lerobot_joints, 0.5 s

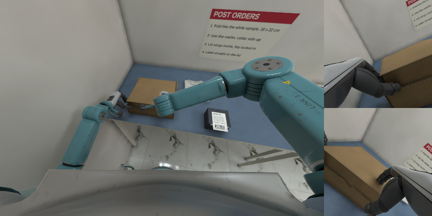R joints 86 10 -112 104 34 -82 120, 458 6 134, 10 7 -99, 98 -16 8, 71, tips 15 4 125, 21 90 125, 4 90 126. L joints 3 19 -7 108 17 -44 22, 510 224 97, 36 -28 -89, -93 -9 -35, 25, tips 50 -11 121, 20 -50 124, 5 -52 124. Torso joints 376. Base. Camera 117 1 620, 56 1 -83, 1 -100 0
{"right_j1.pos": 86.3, "right_j2.pos": 9.7, "right_j3.pos": -112.4, "right_j4.pos": 104.1, "right_j5.pos": 34.3, "right_j6.pos": -82.5, "right_j7.pos": 120.0, "right_grip.pos": 74, "right_thumb_x.pos": 15.5, "right_thumb_y.pos": 3.8, "right_thumb_z.pos": 124.5, "right_index_x.pos": 20.7, "right_index_y.pos": 89.6, "right_index_z.pos": 125.0, "right_middle_x.pos": 4.0, "right_middle_y.pos": 89.6, "right_middle_z.pos": 125.6, "left_j1.pos": 3.3, "left_j2.pos": 18.6, "left_j3.pos": -6.9, "left_j4.pos": 108.4, "left_j5.pos": 17.5, "left_j6.pos": -44.3, "left_j7.pos": 21.7, "left_grip.pos": 26, "left_thumb_x.pos": 49.9, "left_thumb_y.pos": -10.7, "left_thumb_z.pos": 120.9, "left_index_x.pos": 20.3, "left_index_y.pos": -50.1, "left_index_z.pos": 124.3, "left_middle_x.pos": 4.7, "left_middle_y.pos": -52.0, "left_middle_z.pos": 124.5, "t1.pos": 375.9, "forward.pos": 0.0, "left.pos": 0.0, "turn_left.pos": 0.0}

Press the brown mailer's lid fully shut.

{"right_j1.pos": 85.7, "right_j2.pos": 9.1, "right_j3.pos": -113.8, "right_j4.pos": 103.0, "right_j5.pos": 34.0, "right_j6.pos": -81.2, "right_j7.pos": 120.9, "right_grip.pos": 73, "right_thumb_x.pos": 15.4, "right_thumb_y.pos": 3.9, "right_thumb_z.pos": 124.5, "right_index_x.pos": 20.6, "right_index_y.pos": 89.7, "right_index_z.pos": 124.9, "right_middle_x.pos": 4.1, "right_middle_y.pos": 87.9, "right_middle_z.pos": 125.7, "left_j1.pos": 2.8, "left_j2.pos": 21.4, "left_j3.pos": -6.0, "left_j4.pos": 110.4, "left_j5.pos": 20.0, "left_j6.pos": -45.9, "left_j7.pos": 21.4, "left_grip.pos": 79, "left_thumb_x.pos": 21.7, "left_thumb_y.pos": 6.2, "left_thumb_z.pos": 124.3, "left_index_x.pos": 21.3, "left_index_y.pos": -87.7, "left_index_z.pos": 125.3, "left_middle_x.pos": 4.6, "left_middle_y.pos": -86.6, "left_middle_z.pos": 125.5, "t1.pos": 376.5, "forward.pos": 0.0, "left.pos": -0.1, "turn_left.pos": 0.0}
